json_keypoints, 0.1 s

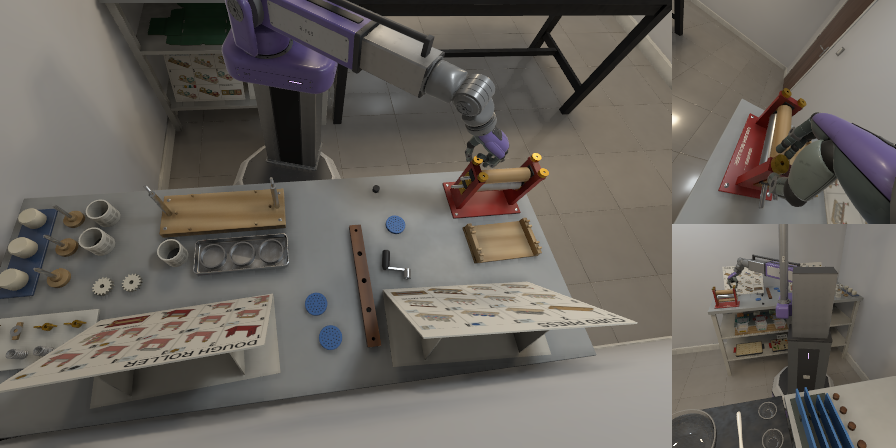R 340 661 1038, 2 -1 -100, 2 100 -1, 29, tips 15 25 122, 23 69 123, 6 69 122, -8 32 78, -18 32 69. Base. Camera 933 317 1705, -44 -1 -90, -16 98 7
{"arm": {"points": [337.9, 663.1, 1157.6, 339.5, 637.0, 1037.9, 340.5, 686.0, 1037.3], "thumb": [15.0, 25.1, 121.7], "index": [23.2, 69.0, 122.8], "middle": [5.8, 69.2, 122.3], "ring": [-8.4, 31.7, 77.7], "little": [-17.8, 32.3, 69.2]}, "base": [0.0, 0.0, 0.000]}

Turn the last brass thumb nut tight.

{"arm": {"points": [339.4, 662.3, 1158.5, 348.3, 638.6, 1038.7, 332.5, 685.0, 1038.3], "thumb": [14.3, 25.2, 121.7], "index": [23.1, 69.3, 122.5], "middle": [5.8, 68.5, 122.2], "ring": [-8.2, 31.7, 77.7], "little": [-17.8, 32.6, 70.4]}, "base": [0.0, -0.2, 0.000]}
